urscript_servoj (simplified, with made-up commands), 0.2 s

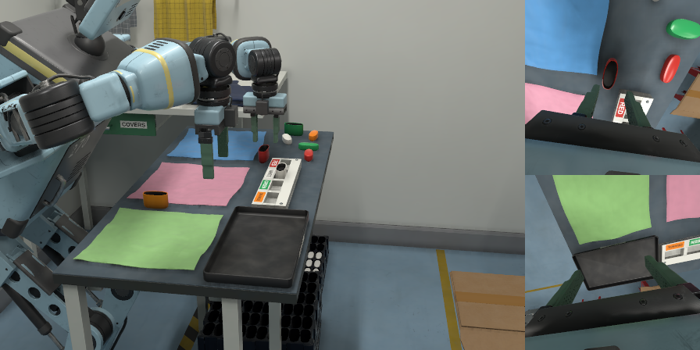R joints 148 48 -97 103 -72 97 -125, 505 -250 188, 0 0 -100, 0 100 0, 110. L joints 125 47 -85 105 92 -95 -34, 519 233 75, 0 0 -100, 100 -4 0, 45. Torso joints 296. Base. Camera 811 -1400 642, -17 91 -38, 98 18 -2
right: servoj([2.5865, 0.8431, -1.6898, 1.7914, -1.2556, 1.7010, -2.1892])
right: rq_move(0)
left: servoj([2.1746, 0.8225, -1.4854, 1.8270, 1.6018, -1.6557, -0.6007])
left: rq_move(150)
set_torso([0.296])
set_base([0.000, 0.000, 0.0000])

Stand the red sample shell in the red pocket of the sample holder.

left: servoj([2.1671, 0.8745, -1.4784, 1.8539, 1.6067, -1.6632, -0.6342])
